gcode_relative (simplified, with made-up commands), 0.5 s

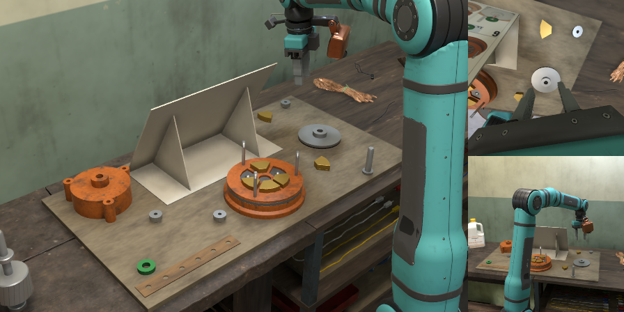R 648 -263 173, -11 -5 -99, 43 -90 0, 46. Camera -311 791 841, 64 -55 -54, -65 -76 0

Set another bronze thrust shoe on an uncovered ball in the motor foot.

G91 G1 X77.2 Y18.4 Z-70.5 A-0.9 B2.2 C-10.2 S46.0
